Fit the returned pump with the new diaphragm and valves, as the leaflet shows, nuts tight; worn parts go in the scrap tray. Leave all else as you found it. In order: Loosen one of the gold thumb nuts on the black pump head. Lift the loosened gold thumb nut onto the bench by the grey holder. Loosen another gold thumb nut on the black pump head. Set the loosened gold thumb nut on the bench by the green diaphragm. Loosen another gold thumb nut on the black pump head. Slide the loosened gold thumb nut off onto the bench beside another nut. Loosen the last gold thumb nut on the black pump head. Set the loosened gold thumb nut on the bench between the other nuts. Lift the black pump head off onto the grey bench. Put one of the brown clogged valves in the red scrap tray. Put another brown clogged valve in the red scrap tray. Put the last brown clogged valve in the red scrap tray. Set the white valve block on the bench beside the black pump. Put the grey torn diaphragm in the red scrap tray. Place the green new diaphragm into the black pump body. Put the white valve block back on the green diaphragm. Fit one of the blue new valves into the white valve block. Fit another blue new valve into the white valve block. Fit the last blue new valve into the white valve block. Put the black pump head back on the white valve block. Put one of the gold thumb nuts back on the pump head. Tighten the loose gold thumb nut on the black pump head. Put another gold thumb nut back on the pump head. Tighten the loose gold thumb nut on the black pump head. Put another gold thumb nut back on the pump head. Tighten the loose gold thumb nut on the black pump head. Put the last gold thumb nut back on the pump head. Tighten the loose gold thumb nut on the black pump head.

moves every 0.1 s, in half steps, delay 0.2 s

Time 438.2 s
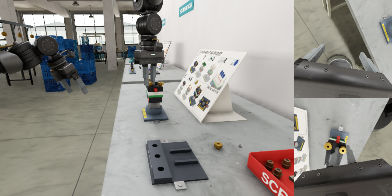C517 R499534416500600500412500453020e521433369 L421545432532591527581488443110e347521369

R498500500500626500500
R498500500500628500500e504526491
R498500500500626500500
R498500500500628500500e500506498
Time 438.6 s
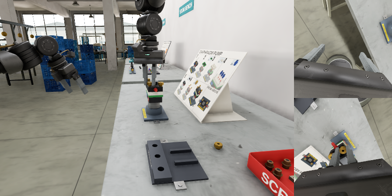C517 R499534416500600500408500539020e523439366 L421545432532591527581488443110e347521369

R498500500500626500500e500498500
R498500500500628500500e500498500
R498500500500628500500e500498500
R498500500500628500500e497502504
